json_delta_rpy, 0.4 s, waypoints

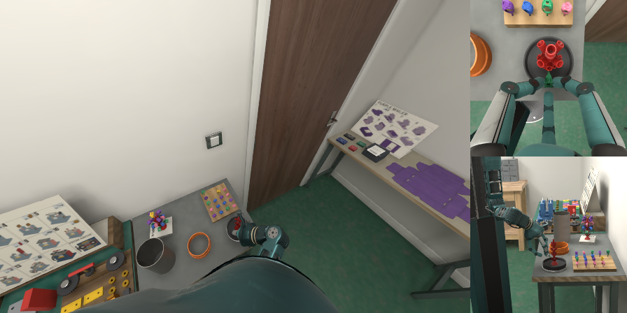R 356 79 83, 27 28 -92, 34 -92 -18, 18, tips 0 -16 152, 14 8 153, -18 10 152. Base. Head 20 47. Camera 105 27 880, 64 23 -73, 34 -94 0

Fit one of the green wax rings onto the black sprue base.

{"arm": {"position": {"x": 3.0, "y": 3.1, "z": -4.4}, "rotation": {"roll": 0.0, "pitch": -0.1, "yaw": 0.0}, "grip": 0.02, "thumb": {"thumb_x": 0.0, "thumb_y": 2.9, "thumb_z": -1.4}, "index": {"index_x": -3.0, "index_y": -2.4, "index_z": -1.6}, "middle": {"middle_x": -0.3, "middle_y": 0.1, "middle_z": 0.1}}, "base": {"forward": 0.2, "left": 0.0, "turn_left": 0.0}, "head": {"pan": 0.1, "tilt": 0.1}}
